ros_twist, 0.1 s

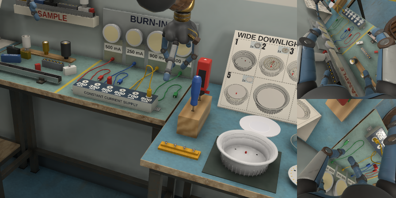R 760 -383 926, 9 4 -100, -31 95 1, 19, tips 0 -19 179, 146 0 157, 0 19 179, -146 0 158. L 648 212 1066, 16 -72 -67, -97 -25 4, 195, tips 0 110 179, 110 0 179, 0 -110 179, -110 0 179. Camera -372 -1094 1476, 71 53 -47, 62 -78 6

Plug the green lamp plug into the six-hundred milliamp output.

right_twist: {linear: {x: 0.035, y: 0.007, z: -0.110}, angular: {x: -0.18, y: 0.58, z: 0.04}}
right_gripper: {position: 0.019}
right_thumb: {thumb_x: 0.000, thumb_y: 0.000, thumb_z: 0.000}
right_index: {index_x: 0.000, index_y: 0.000, index_z: 0.000}
right_middle: {middle_x: 0.000, middle_y: 0.000, middle_z: 0.000}
right_ring: {ring_x: 0.000, ring_y: 0.000, ring_z: 0.000}
left_twist: {linear: {x: 0.000, y: 0.000, z: 0.000}, angular: {x: 0.00, y: 0.00, z: 0.00}}
left_gripper: {position: 0.195}
left_thumb: {thumb_x: 0.000, thumb_y: 0.000, thumb_z: 0.000}
left_index: {index_x: 0.000, index_y: 0.000, index_z: 0.000}
left_middle: {middle_x: 0.000, middle_y: 0.000, middle_z: 0.000}
left_ring: {ring_x: 0.000, ring_y: 0.000, ring_z: 0.000}
